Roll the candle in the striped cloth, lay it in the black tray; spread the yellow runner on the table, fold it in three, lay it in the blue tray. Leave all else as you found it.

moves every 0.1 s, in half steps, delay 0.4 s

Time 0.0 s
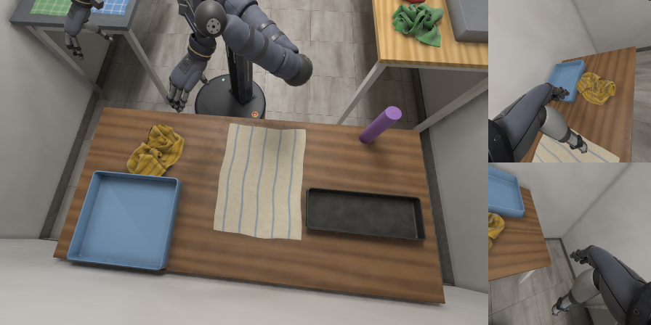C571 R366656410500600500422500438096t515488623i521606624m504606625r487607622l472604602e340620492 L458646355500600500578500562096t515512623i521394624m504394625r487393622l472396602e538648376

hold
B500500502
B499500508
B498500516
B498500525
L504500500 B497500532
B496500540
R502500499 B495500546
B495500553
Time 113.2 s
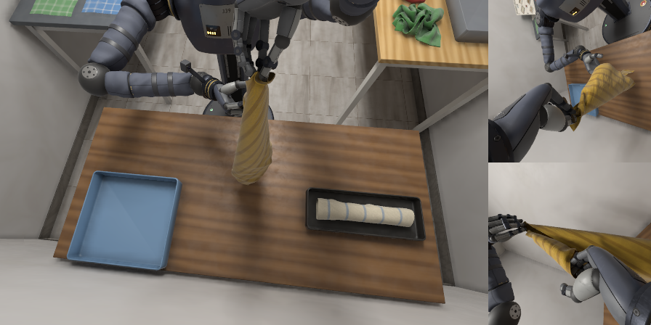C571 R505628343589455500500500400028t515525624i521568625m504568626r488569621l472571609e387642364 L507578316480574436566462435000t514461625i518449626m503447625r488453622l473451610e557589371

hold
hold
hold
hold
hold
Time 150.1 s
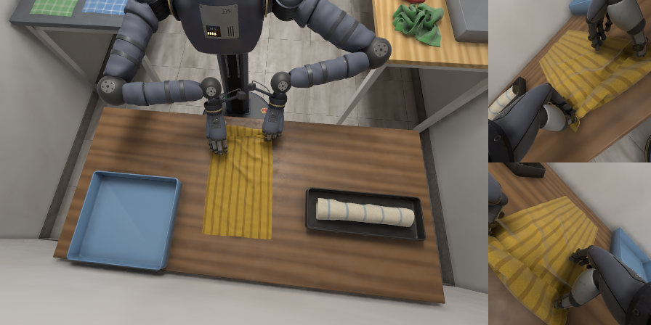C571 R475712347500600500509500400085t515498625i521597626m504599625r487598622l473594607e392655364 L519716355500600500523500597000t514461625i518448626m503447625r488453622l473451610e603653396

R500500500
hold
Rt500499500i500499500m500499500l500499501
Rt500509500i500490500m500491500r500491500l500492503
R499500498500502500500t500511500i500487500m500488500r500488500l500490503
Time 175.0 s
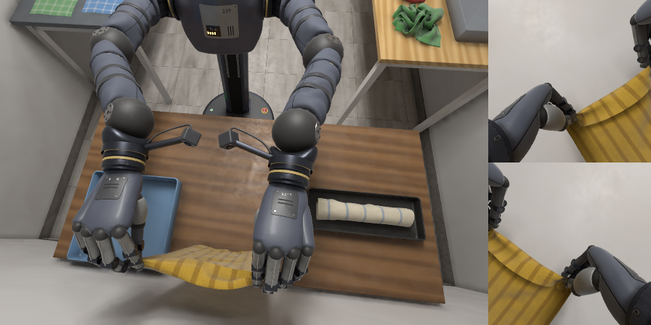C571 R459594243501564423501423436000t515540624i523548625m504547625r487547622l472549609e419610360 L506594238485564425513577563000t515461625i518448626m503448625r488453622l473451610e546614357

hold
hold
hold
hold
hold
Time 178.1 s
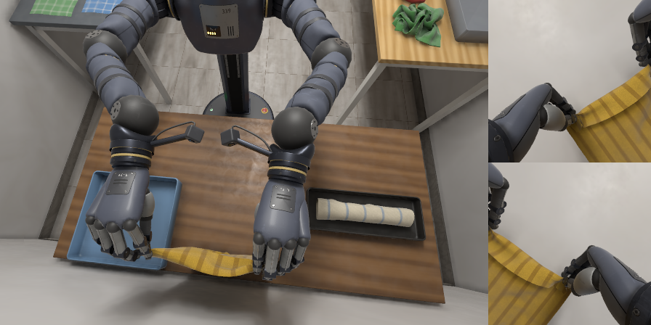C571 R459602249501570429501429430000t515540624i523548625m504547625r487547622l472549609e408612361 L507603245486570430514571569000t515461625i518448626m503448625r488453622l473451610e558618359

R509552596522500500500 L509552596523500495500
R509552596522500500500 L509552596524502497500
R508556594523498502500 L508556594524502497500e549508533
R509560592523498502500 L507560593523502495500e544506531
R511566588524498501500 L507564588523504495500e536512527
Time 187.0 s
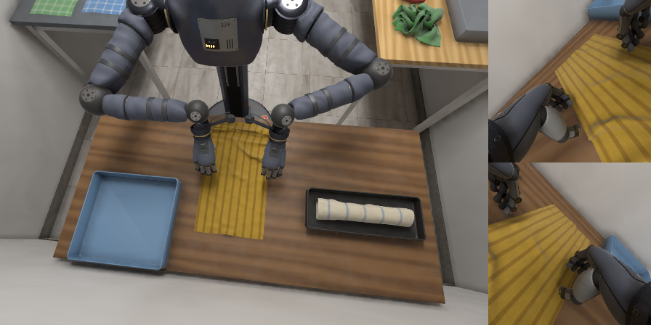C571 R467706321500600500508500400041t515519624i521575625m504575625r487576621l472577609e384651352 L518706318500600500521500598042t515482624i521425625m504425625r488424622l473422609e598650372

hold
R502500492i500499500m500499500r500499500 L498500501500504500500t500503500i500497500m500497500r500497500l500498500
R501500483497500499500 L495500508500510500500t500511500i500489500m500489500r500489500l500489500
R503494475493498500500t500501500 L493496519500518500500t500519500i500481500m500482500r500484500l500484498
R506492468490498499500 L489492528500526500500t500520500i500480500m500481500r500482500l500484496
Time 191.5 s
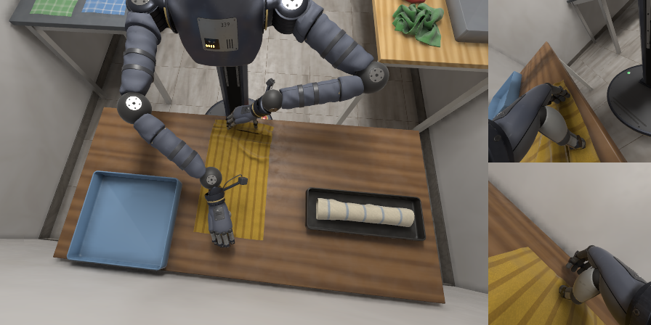C571 R484714254510590457520456412038t515521624i521574625m504574625r487575621l472577609e417649343 L494717367497600493598501482090t514506624i521401625m504402625r487400621l472400605e596653371

R497506469t499497501 L503508505i501500500
R497506469 Lt504499500
R498506475e522520505 L502508503
R498506482e513522506 L502508503t505498500
Li501501501
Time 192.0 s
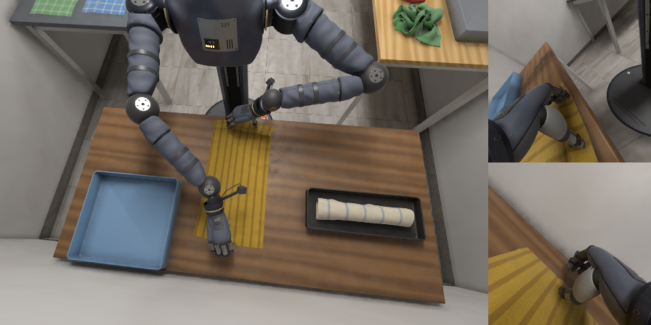C571 R483714246510590457520456412040t516519624i521574625m504574625r487575621l472577609e423650343 L494717368498600493598501482091t513506624i520400625m504400625r487400621l472400605e596653371

R498508497 Lt505498501m500501501
hold
Lt504497501
R498506497 L503506501i501501500
R499500498t499497500 L503500501
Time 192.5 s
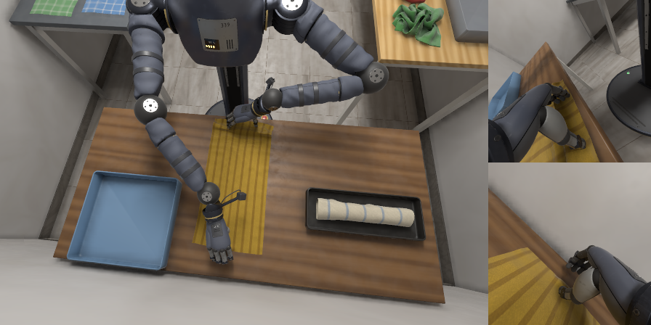C571 R483714243510590457520456412039t515520624i521574625m504574625r487575621l472577609e426653344 L495717368497600493598501482092t515507624i521400626m504400625r487400621l472400605e597653371

R497492499 L503492501i501502500
R497476507 L502478499500498500500
R498462515503500501500t500501500r500497500l500497500e467478493 L502464496500494500500t499496500i500504500m500503500r500505500
R492460531506502501500t501506500i500497500m500498500r500494500l500493500e454468494 L507462488500486500500t497489500i499511500m500511500r500512500l500507503e512474507
R490468547508504502500t500503500i500499500m500499500r500499500l500499500 L512468478503480501500i499511499m500511499r500512500
R484478560511504502500t500501500r500502500 L517478470503472501500t498491499i500510499m500511499r500512500l500506503
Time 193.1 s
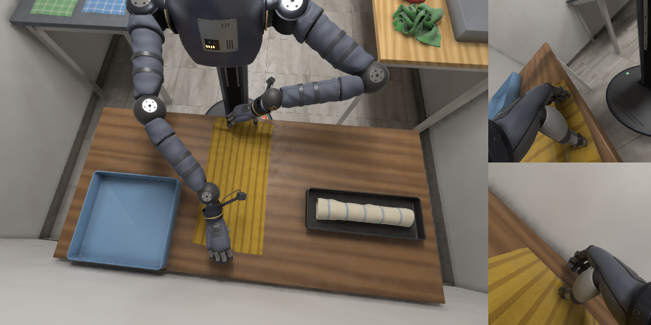C571 R482713243510590457520456412042t515517624i521574625m504574625r487575621l472577609e424651343 L495716368498600494598501482088t518504625i522402626m504401626r487400621l472400605e597652372

R481488571514504503500 L521486465503466501500t499491500i500511500m500512500r500512500l500510502
R479490575515504502500 L521488463503464501500t499490499i500512500m500512500r500512500l500516502
R480490577515504502500 L521490463504464500500t500490500i500505500m500510500r500505500l500514501
R480490577515504502500 L521490463504464500500t500497500i500505500r500504500l500504500
R479490575517504504500 L523490462503464501500t500498500m500503500l500503500
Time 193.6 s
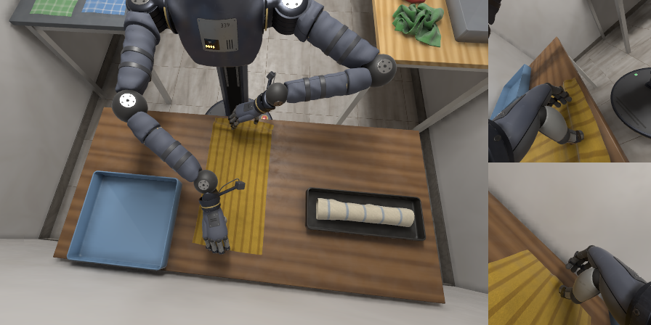C571 R479705255507593463518463409037t515520625i521573625m504573625r487573621l472575609e410642342 L498708363499600495600501501062t515492625i521416625m504414625r487416621l472408608e601647376

R479492575517504504500 L523490462502464499500t500501500i500500501m499500500
R480492577517506504500 L521490463502464499500t500492499i500503500m500503500
R480494577515506502500 L520492464503464501500t500497500i500501500m500501500
R482498576514504503500 L520496464503462501500t500494499i500504499m500502500
R486506575513504501500 L518500465502462499500t500501500i500499500m500499500
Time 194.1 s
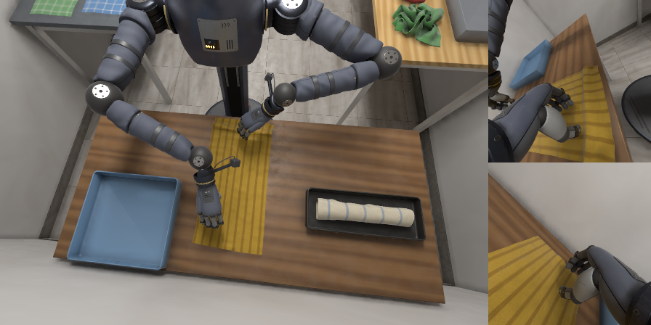C571 R474702276504597476515475404038t515520625i521573625m504573625r487574621l472576609e398635345 L504705353499600498594501534041t515482624i521426625m504426625r488425622l472423610e604646381

R490510573510504501500 L516506466502464499500t500502500
R491514572510504501500 L513510468500464500500
R491516572510504501500 L511510469500464500500
R491518572508504502500 L511512469499464498500e490508485
R491518572508504502500 L512512466499464498500
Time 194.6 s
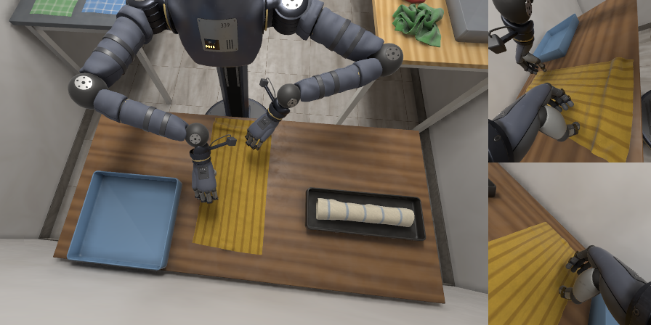C571 R469702297502599487511487401038t515520625i521573625m504573625r487574621l472576609e390632347 L510704343500600501576500565035t515478624i521428625m504428625r488426622l472424610e605647382

R493518571508504502500e500500500 L512512466500464500500
R493518571508504502500e497504499 L511512469500464500500
R495514567507504500500e500510500 L513512473500466500500
R494514558507504500500 L511510476500470500500
R495510541506502501500 L507506481499478498500
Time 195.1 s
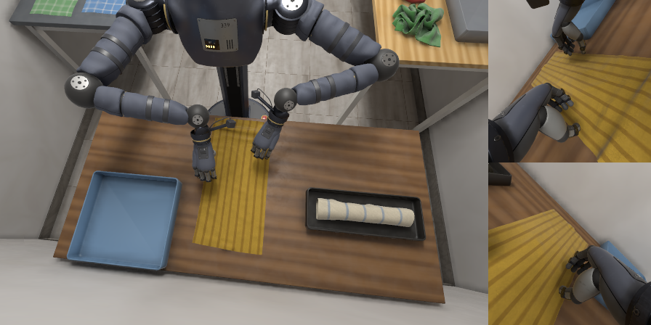C571 R467706317501600495507495400038t515520625i521573625m504573625r487574621l472576609e388633348 L513707334500600501550499586038t515480624i521427625m504427625r488426622l472424610e602650378

R497506525 L504504488499488498500
R499504513503500501500 L501502494500494500500
hold
hold
hold
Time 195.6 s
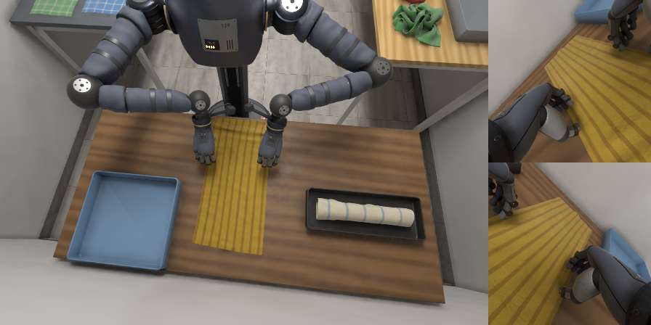C571 R465709332500600500504500400038t515520625i521573625m504573625r487574621l472576609e388636348 L515709328500600500526500597038t515480624i521427625m504427625r488426622l472424610e599653375

hold
R498510501500502500500 L498512501500502500500
R499522503 L497524499500504500500
R498534504500504500500 L496534498
R497538502 L497536495500504500500
R498530501 L498528497
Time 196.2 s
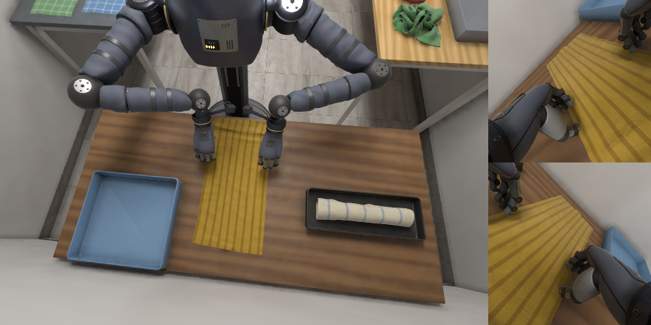C571 R465710333500600501504501400038t515520625i521573625m504573625r487574621l472576609e388636348 L516710327500600501524500597038t515480624i521427625m504427625r488426622l472424610e599654375

R498516501t500505500i500496500m500496500r500496500l500496500 L500516500t500497500i500505500m500504500r500504500l500503500
R499512506500502500500i500495500m500496500r500495500 L500512504t500496500m500504500r500505500
R499512506t501505500m500495500r500495500l500495500 L502512506i500505500m500504500r500505500l500504500
R499512506t501505500i500495500m500495500r500495500l500495500 L503512508t500496500i500506500m500504500r500505500l500504500
R499512506t501505500i500495500m500496500r500495500l500495500 L504512507m500504500r500505500l500504500
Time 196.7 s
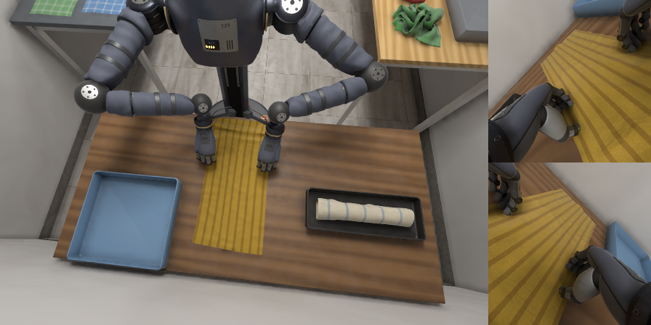C571 R465717333500600500502500400037t514520624i521572625m504572625r487574621l472575609e389641348 L515717326500600500527500596037t515480624i521428625m504428625r488426622l472424610e598657375

R499512506i500495500m500496500r500495500l500495500 L505512508t501497501i500506500m500504501r500505500l500505500
R499512506t501505500i500495500m500496500r500495500l501494500 L505512508t501496500i500506499m500504500r500505500l500505500
R499512506t501505500i500495500m500496500r500495500l501494500 L504512510t501496500i500506500m500505500r500505500l500506500
R497512507t501505500i500495500m500496500r500495500l500494500 L504512510t501496500i500505500m500505500r500505500l500506500
R498512508t501505500i500494500m500496500r500495500l500494500 L503512508i500505500m500504500r500505500l500506500
